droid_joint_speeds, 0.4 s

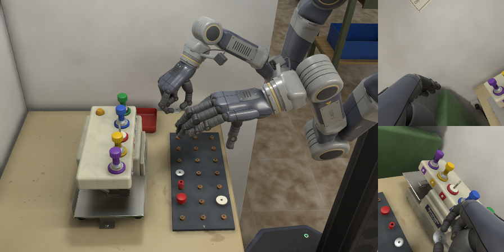R joints 19 19 -24 104 23 -86 -11, 487 -123 967, -4 9 -100, 91 42 0, 10, tips 18 29 107, 18 63 108, 6 45 63, -10 42 56, -22 42 51. L joints -55 29 60 136 -9 -84 -22, 467 191 1138, 47 0 -88, -88 -1 -47, 96, tips 15 12 123, 21 -106 124, 4 -106 125, -13 -107 122, -28 -104 102. Torso joints 667. Base. Camera 610 819 1661, -13 -78 -62, -99 14 4

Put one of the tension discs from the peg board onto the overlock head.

[-0.31, 0.72, 0.03, -0.52, 0.11, -0.07, 0.30, 1.00, 0.000, 0.000, 0.000, 0.000, 0.000, 0.000, 0.000, 0.000, 0.000, 0.000, 0.000, 0.000, 0.000, 0.000, 0.000, 0.00, 0.00, 0.00, 0.00, 0.00, 0.00, 0.00, 0.00, 0.000, 0.000, 0.000, 0.000, 0.000, 0.000, 0.000, 0.000, 0.000, 0.000, 0.000, 0.000, 0.000, 0.000, 0.000, 0.000, 0.000, 0.000, 0.000]
